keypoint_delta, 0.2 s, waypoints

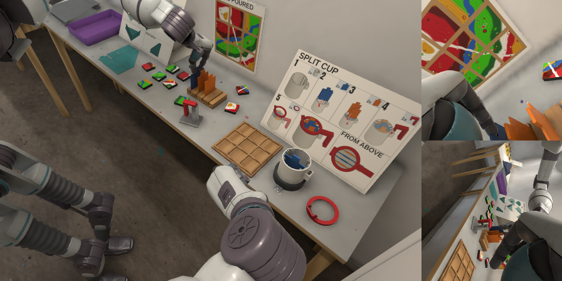R 80 511 303, 47 70 53, -69 -8 72, 25, tips 21 26 153, 22 90 155, 9 54 93. L -51 621 921, -17 98 13, -62 0 -79, 9, tips 21 -35 153, 24 -74 155, 9 -54 87. Base. Camera 746, 0 76 65, 100 0 0

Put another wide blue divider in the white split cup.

Rt501501500i500500500m500500500 L500498500505500507495500493t501490498i501510497m500500496 B500500500
